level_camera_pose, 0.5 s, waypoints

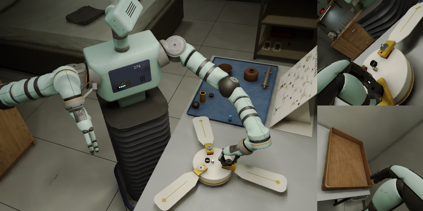R -284 707 636, 0 100 0, 37 0 -93, 81, tips 13 -10 103, 18 89 104, 3 90 105. L 195 1036 759, -1 100 0, 98 1 -19, 19, tips 12 -24 104, 18 -56 105, 3 -55 105. Base. Camera 1938, -6 67 74, 100 10 0
R429677409500600500537500407081t500500500i500500500m500500500 L549759440499600500598501481019t500500500i500500500m500500500 B500500500

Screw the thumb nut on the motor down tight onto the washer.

L549759440500600500582500442027t501504500i500495500m500496500
